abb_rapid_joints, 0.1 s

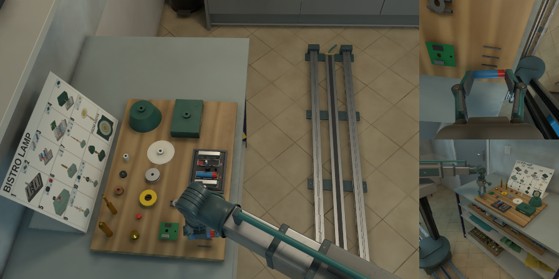R joints -63 83 70 95 0 -83 52, 328 555 76, 0 0 -100, 19 -98 0, 64. Torso joints 707. Base. Camera -57 397 1218, 52 13 -85, 12 -99 -8
MoveAbsJ [-63.4,83.2,69.6,94.9,-0.1,-83.1,52.3], vmax, fine, tool0;
g_MoveTo 63.9;
Set_torso [707.1];
Set_base [0.0,0.0,0.0];

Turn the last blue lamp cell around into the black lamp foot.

MoveAbsJ [-59.7,86.6,81.1,105.9,0.0,-86.4,18.3], vmax, fine, tool0;
g_MoveTo 54.1;
Set_base [-0.1,0.0,0.0];
